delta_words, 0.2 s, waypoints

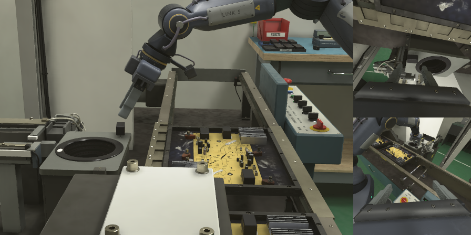R 449 130 1347, -70 54 -46, -64 -19 75, 110. L -111 291 1009, -49 87 -4, 7 0 -100, 52. Camera 1278, 0 29 96, 100 -2 0

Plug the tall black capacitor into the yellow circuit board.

R right 0 L left 5 down 20
